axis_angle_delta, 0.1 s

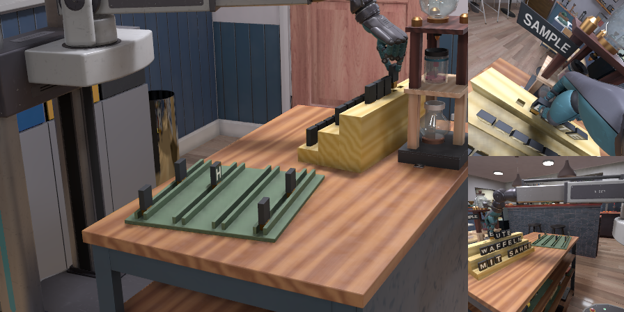R 833 198 204, -1 9 -100, 98 -19 -3, 0, tips 15 41 122, 16 64 122, 7 33 71, -8 28 64, -17 31 56. Camera 1322 -1745 664, -42 85 -33, 90 42 -5

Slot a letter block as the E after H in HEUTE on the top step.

position: 0.0 0.0 0.0; rotation: -0.05 -0.01 -1.00 0.5; thumb: 0.2 1.5 -0.6; index: 0.2 -1.4 -0.4; middle: 0.0 0.0 0.0; ring: 0.0 0.0 -0.1; little: 0.1 0.0 0.0
